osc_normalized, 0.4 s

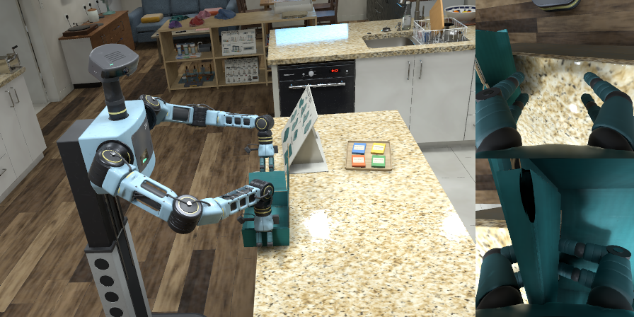R 521 -126 911, 1 -15 -99, -1 99 -15, 2, tips 19 -9 107, 19 10 106, -19 9 106, -19 -9 107. L 524 274 974, 0 -33 -94, 0 94 -33, 84, tips 19 49 131, 19 -51 131, -19 -50 131, -19 51 131. Base. Camera 631 -1441 1969, -12 88 -46, 99 8 -10

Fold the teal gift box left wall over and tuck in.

[0.000, 0.000, 0.000, 0.000, 0.000, 0.000, 1.00, 0.000, 0.000, 0.000, 0.000, 0.000, 0.000, 0.000, 0.000, 0.000, 0.000, 0.000, 0.000, -0.002, -0.141, 0.034, -0.103, 0.000, 0.001, -0.26, 0.000, -0.034, -0.026, 0.000, 0.035, -0.013, 0.000, 0.037, -0.026, 0.000, -0.034, -0.013, 0.000, 0.000, 0.000]
